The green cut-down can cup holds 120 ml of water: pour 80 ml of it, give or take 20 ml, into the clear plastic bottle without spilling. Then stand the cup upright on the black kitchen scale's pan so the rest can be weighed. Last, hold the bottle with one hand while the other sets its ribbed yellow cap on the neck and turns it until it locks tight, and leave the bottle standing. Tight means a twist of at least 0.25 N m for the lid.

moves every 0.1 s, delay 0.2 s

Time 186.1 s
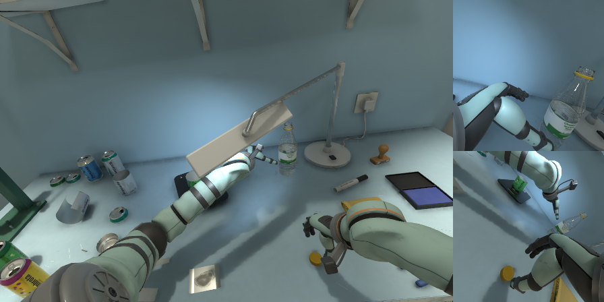C534 R536618325500600500471500596051t513508605i518571605m504571605e589566245 L518610407581550532537500407081t513510603i518412605m503411605e436602323

R500506499 L509500502
R501515500 L519503506
R502524500 L530505510
R502529499 L537506513
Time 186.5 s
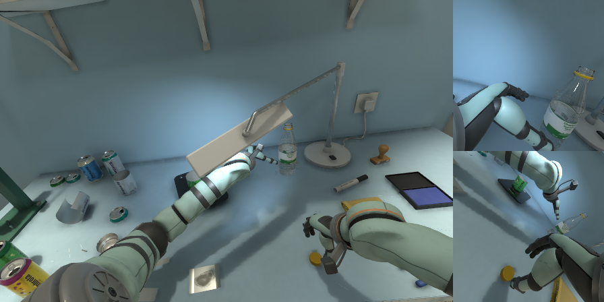C534 R536620325500600500471500596051t513508605i518571605m504571605e588568245 L521611408581550532537500407081t513510603i518412605m503411605e441603324

R501527499e493514500 L536505512
R500521499 L530503509
R499514498 L520501505
R499507498 L512500503
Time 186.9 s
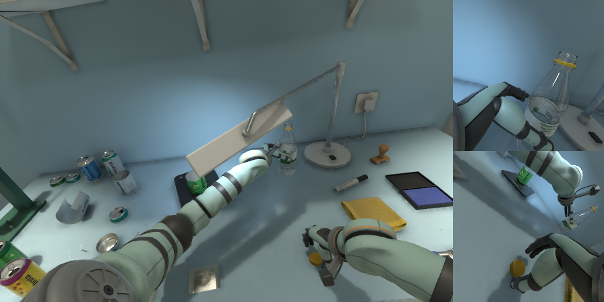C534 R536633325500600500471500596051t513508605i518571605m504571605e585574244 L536614414581550532537500407081t513510603i518412605m503411605e457600327

R500502498 L505499501
hold
hold
hold
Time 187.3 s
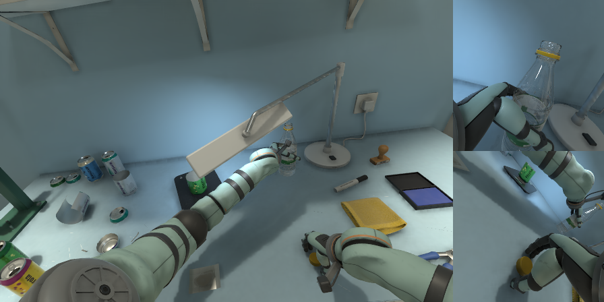C534 R536636325500600500471500596051t513508605i518571605m503571605e585576244 L540615415581550532537500407081t513510603i518412605m503411605e461599327

hold
Rt500504500i500496500m500496500 Lt500492501i500504501m500504500
Rt500505500i500495500m500495500 Lt500491501i500505501m500505500
Lt500492501i500504500
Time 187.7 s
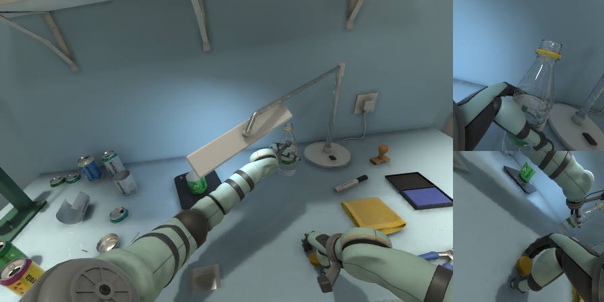C534 R536636325500600500471500596051t513508605i518571605m503571605e585576244 L540615416581550532537500407081t513510603i518412605m503411605e461599327

Rt500505500i500495500m500495500 Lt500494500i500500499m500505500
Ri500495500m500495500 Lt500499500i500493498m500505500
Rt500505500i500495500m500495500 Lm500505500
Ri500495500m500495500 Lm500505500
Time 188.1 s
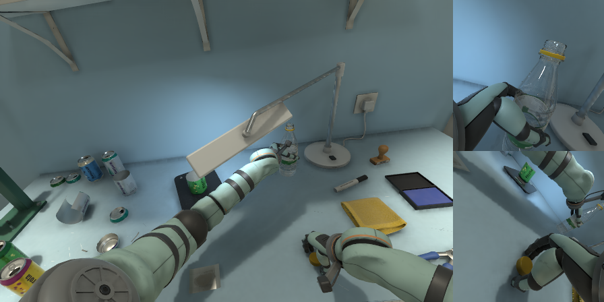C534 R536636325500600500471500596043t513511605i518567605m504565605e585576244 L540615416581550532537500407070t513500604i517420607m503417605e461599327

Rt500505500i500495500m500495500 Lm500505500
Ri500494500m500495500 Lm500505500
Rt500505500i500494500m500495500 Lm500505500
Rt500505500i500494500m500495500 Lm500505500
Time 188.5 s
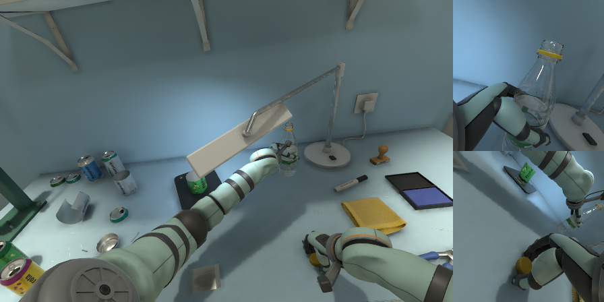C534 R536636325500600500471500596035t513513605i518563606m504559605e585576244 L540615416581550532537500407070t513501604i517414605m504423605e461599327

Rt500506500i500493500m500495500 Lm500505500
Rt500501500i500493500m500501500 Lm500505500
Ri500492499 Lt500496501i500501501m500501500
Ri500492499 Lt500491501i500504501
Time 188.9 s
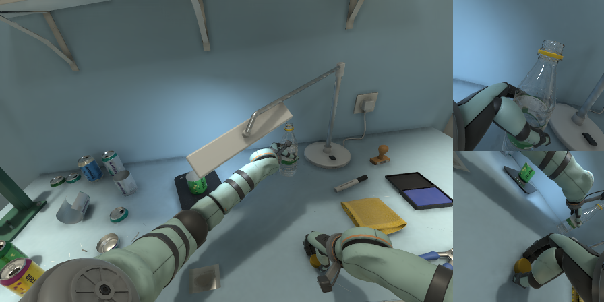C534 R536636326500600500471500596029t513516605i518558606m503555606e585576244 L540615416581550532537500407068t513501604i517414605m504428606e461599327

Rt500503499i500496499m500499499 Lt500487501i500506502m500502500
Rt500508499i500496499m500498500 Li500505501m500504499
Rt501512498i500494498m500497499 Lt499493500i500504501m500507499
Rt501514498i500491498m500496499 Lt499494500m500508499
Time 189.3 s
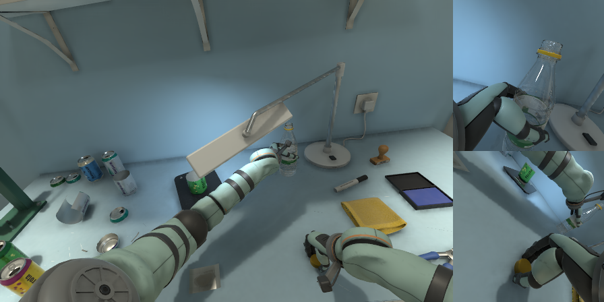C534 R536636326500600501471499596027t513515605i518555606m504556605e585576244 L540615416581550532537500407061t513496605i517418606m504427606e461599327

Ri499491497 Lt499493500m500508499
Rm500495499 Lt500493500
R500501499 L500498499
hold
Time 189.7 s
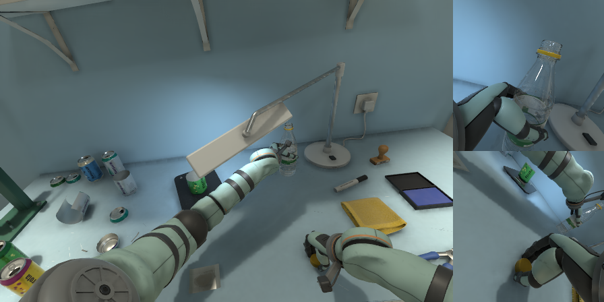C534 R536636326500600500471500596025t513518605i518554606m503556605e585576244 L540615416581550532537500407059t513495605i517420607m503428606e461599327

hold
hold
L501498499
hold
